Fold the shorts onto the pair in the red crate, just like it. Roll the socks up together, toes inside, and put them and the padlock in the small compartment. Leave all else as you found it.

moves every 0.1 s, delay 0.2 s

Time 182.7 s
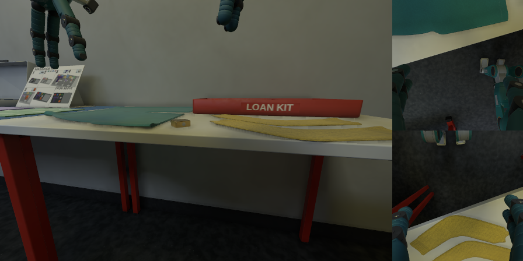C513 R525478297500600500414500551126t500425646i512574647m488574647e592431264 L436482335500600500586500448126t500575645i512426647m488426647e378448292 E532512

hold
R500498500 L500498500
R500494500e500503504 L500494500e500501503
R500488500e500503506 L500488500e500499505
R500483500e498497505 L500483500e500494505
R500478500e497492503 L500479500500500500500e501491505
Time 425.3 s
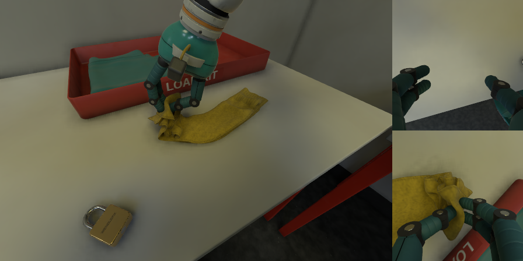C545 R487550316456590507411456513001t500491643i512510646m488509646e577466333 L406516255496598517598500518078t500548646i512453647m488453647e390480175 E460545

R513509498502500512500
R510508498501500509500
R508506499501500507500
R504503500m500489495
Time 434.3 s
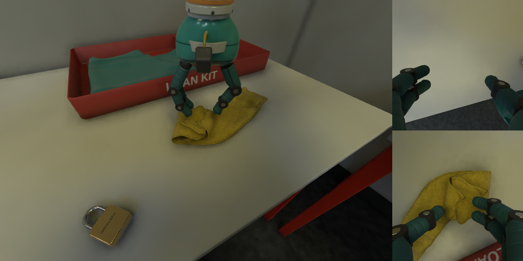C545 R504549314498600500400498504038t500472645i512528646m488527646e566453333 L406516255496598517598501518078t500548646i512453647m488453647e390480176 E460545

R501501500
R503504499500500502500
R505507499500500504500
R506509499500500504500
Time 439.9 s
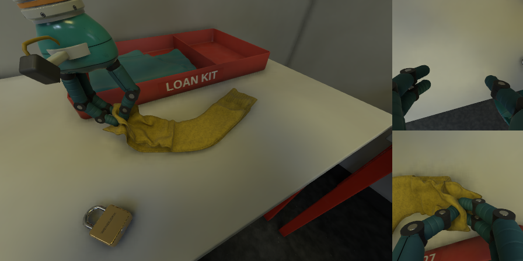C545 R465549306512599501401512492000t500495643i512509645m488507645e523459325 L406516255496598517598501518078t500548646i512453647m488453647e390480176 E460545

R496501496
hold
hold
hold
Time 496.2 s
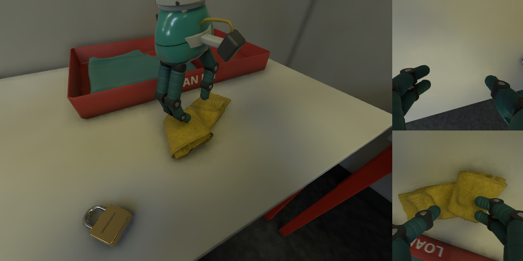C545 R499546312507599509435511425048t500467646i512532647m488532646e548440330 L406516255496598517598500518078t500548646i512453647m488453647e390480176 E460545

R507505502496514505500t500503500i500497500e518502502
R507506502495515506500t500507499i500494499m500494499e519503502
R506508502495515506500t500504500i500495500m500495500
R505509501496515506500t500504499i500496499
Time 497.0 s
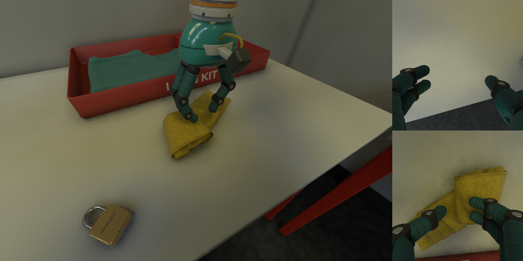C545 R504551313493600497412492454031t500476645i512524646m488524646e563444332 L406516255496598517598501518078t500548646i512453647m488453647e390479176 E460545

R501511500498501505500t500498501i500501501m500500501
R500507500499501503500t500498501i500500501m500500501
R499504500499500502500t500502500
R499502500499500502500t500502500i500497500m500497500
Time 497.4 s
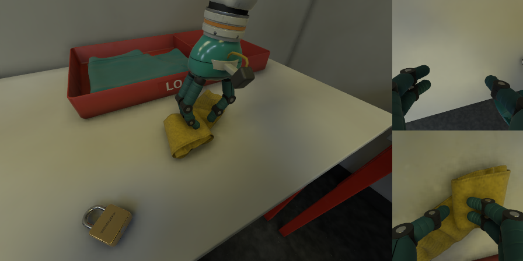C545 R504556313484599493411483457025t500479645i512521646m488521646e567448333 L406516255496598517598501518078t500548646i512453647m488453647e390480176 E460545

R499500500t500504499i500497499m500496499
R498500499499500501500t500502500i500497500m500497500
R498500499t500502500i500498500
R498500499499500502500t500506498i500495499m500495499
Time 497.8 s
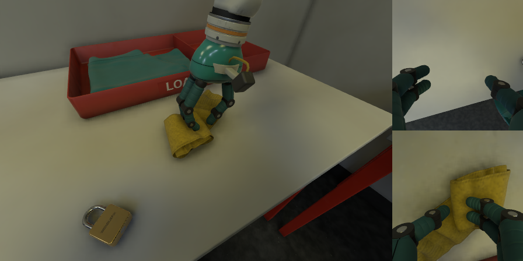C545 R504557313482598492411480458022t500481645i512519646m488519646e568449333 L406516255496598517598501518078t500548646i512453647m488453647e390480176 E460545

R498500499t500499500i500501500m500500501
R499500499499500502500t500505499i500496499m500496499
R498500499499500502500t500509497i500492498m500492497
R498500500499500502500t500514495i500489497m500489496
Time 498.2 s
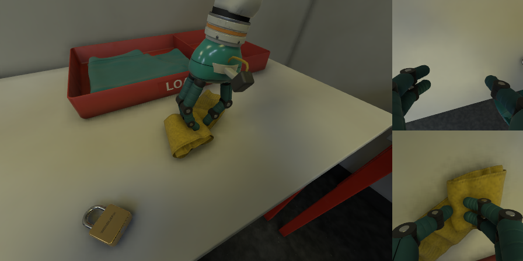C545 R503557312480597490412477458014t500485644i512516646m488516646e569450333 L406516255496598517598501518078t500548646i512453647m488453647e390480176 E460545

R499500500i500491497m500491497
R500499500500500501500t500508497i500493498m500493498
Ri500493498
Rm500494498
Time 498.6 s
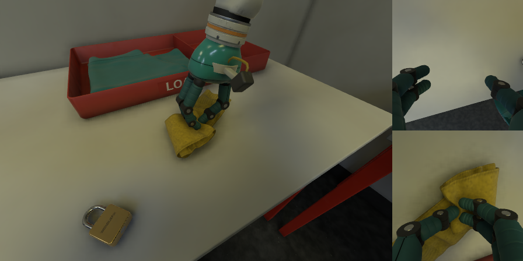C545 R502556312477597489413475459000t500493641i512509644m488509644e570450333 L406516255496598517598501518078t500548646i512453647m488453647e390480176 E460545

Rt500507497i500493497m500493498
Rt500508497i500493497
R500500500500500499500
R498496499502500495500i500492497m500493497
R495492498505500490500t500508496m500492497
R493491496505500489500t500509496
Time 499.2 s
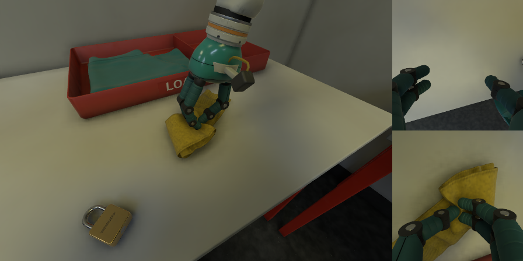C545 R502556312477597489413474459000t500494642i512508644m488508645e570450333 L406516255496598517598501518078t500548646i512453647m488453647e390480176 E460545

R492492496505500490500i500492497
R491494496504500492500e472492498
R490495496503500494500m500492497
R493497497i500492497
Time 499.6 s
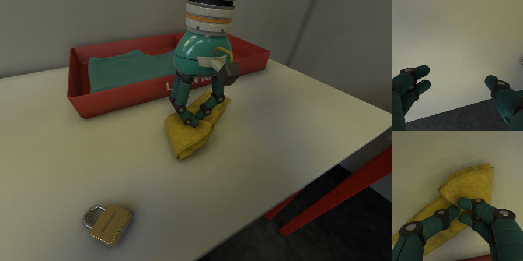C545 R500553311491600496410491457000t500494643i512508645m488508645e560447333 L406516255496598517598501518078t500548646i512453647m488453647e390480176 E460545

hold
Ri500491497
Rm500491497
Rt500510495
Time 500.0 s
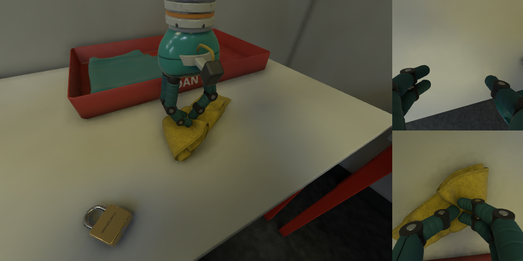C545 R497552310497600499410497457000t500494643i512507645m488507645e553445332 L406516255496598517598500518078t500548646i512453647m488453647e390480176 E460545

R498500499500500498500
R495500498501500497500t500511495m500491496
R492500497502500496500i500491496
R490500495503500494500
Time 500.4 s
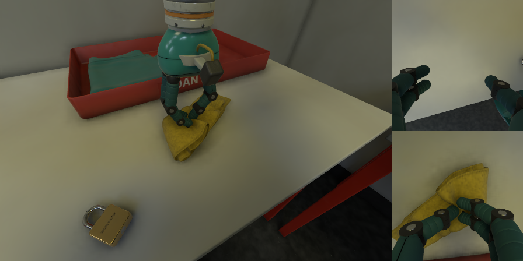C545 R497552310498600499410498457000t500494643i512507645m488507645e552445332 L406516255496598517598501518078t500548646i512453647m488453647e390480176 E460545

R488500494503500493500
R487500494503500493500
R487501494503500494500
R487501494503500494500
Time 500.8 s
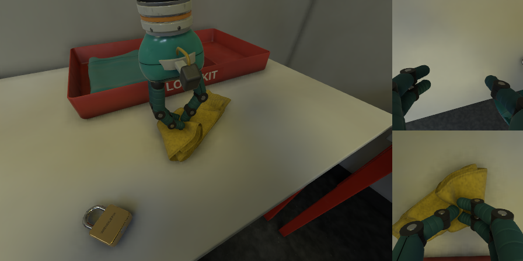C545 R493552308506600503410506457000t500494643i512507645m488507645e542445330 L406516255496598517598501518078t500548646i512453647m488453647e390480176 E460545

R488502495503500495500
R490502495502500495500
R492502496502500496500
R494502497
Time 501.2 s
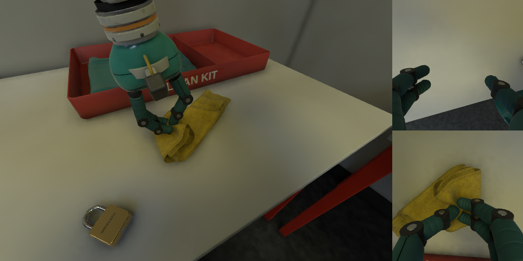C545 R488552305515599507411516458000t500494643i512507645m488507645e531447327 L406516255496598517598501518078t500548646i512453647m488453647e390480176 E460545

hold
R500501500500500499500
R500500500
R500500500500500500500
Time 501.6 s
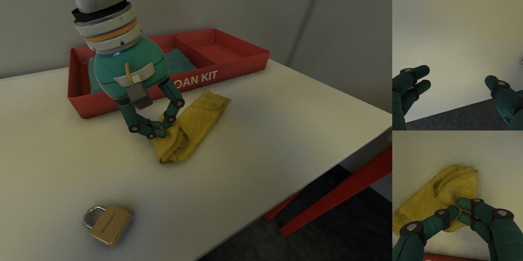C545 R485553304518598509412520458000t500494643i512507645m488507645e526448326 L406516255496598517598501518078t500548646i512453647m488453647e390480176 E460545

R500500500500500501500
R501503501498500504500
R502506501497500506500e511500505
R502506501500500500500t500507497i500494498m500494498
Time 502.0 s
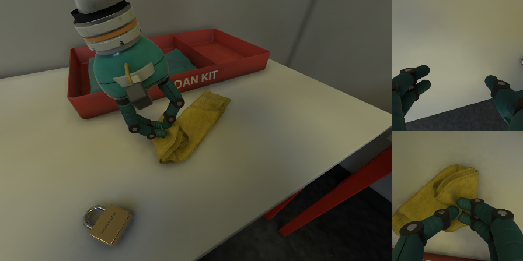C545 R485553304519598509412521458000t500494643i512507645m488507645e526448325 L406516255496598517598501518078t500548646i512453647m488453647e390480176 E460545

R501504500504500493500t500499500i500500499m500500499
R499502500505500489500t500494502i500504501m500504501
R499501500505500488500t500492502i500507501m500507501
R500500500506500488500t500492502i500507501m500507501
